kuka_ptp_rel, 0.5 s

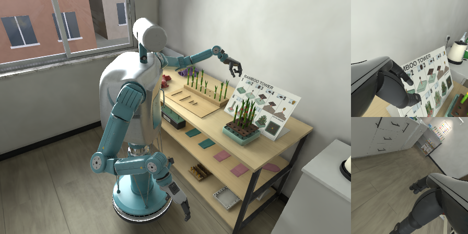R joints -18 27 38 129 25 -82 23, 323 -502 58, 0 -1 -100, 82 -58 0, 96, tips 15 -12 123, 21 106 124, 4 106 125. L joints 49 57 -13 86 78 -64 39, 603 395 278, 25 -67 -70, -94 -34 -1, 12, tips 15 -27 125, 15 -66 125, 7 -43 74. Torso joints 296. Base. Camera 372 -1024 879, -10 81 -57, 99 14 2

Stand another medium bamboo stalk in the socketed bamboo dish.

L: PTP_REL {A1 -23.12, A2 9.08, A3 16.79, A4 -3.20, A5 10.39, A6 6.55, A7 -8.76}
L: GRIP(12.7)
